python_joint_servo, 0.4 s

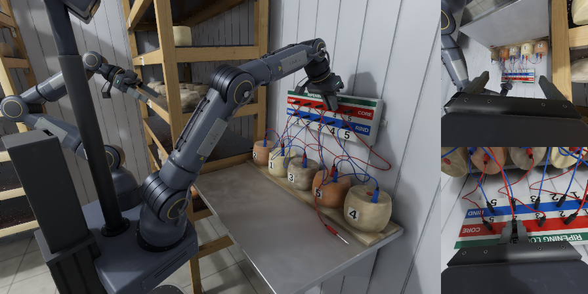R joints 2 30 -9 43 -21 69 8, 638 -420 1235, 53 -21 -82, 36 93 0, 11. L joints -31 -39 8 113 4 64 -17, 226 105 1293, 52 -63 -57, 77 64 0, 110. Torso joints 519. Base. Camera -212 -682 1404, 67 65 -36, 68 -73 -5
right.servo_j([0.027, 0.520, -0.150, 0.753, -0.363, 1.212, 0.142])
right.gripper.move(0.011)
left.servo_j([-0.541, -0.677, 0.148, 1.979, 0.070, 1.121, -0.299])
left.gripper.move(0.110)
torso.move(0.519)
base.move(0.000, 0.000, 0.000)

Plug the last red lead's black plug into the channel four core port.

right.servo_j([0.023, 0.507, -0.154, 0.774, -0.370, 1.179, 0.153])
right.gripper.move(0.000)
left.servo_j([-0.541, -0.677, 0.148, 1.980, 0.070, 1.120, -0.299])
base.move(0.000, 0.000, 0.001)
